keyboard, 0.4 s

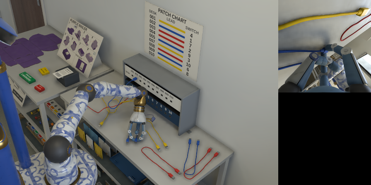R -13 1281 1312, -9 77 -63, -11 -64 -76, 19, tips 0 27 99, 12 4 144, -12 4 144. Base. Camera 1291, 0 59 80, 100 0 0

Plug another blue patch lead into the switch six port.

> a4 r45 w2 x15
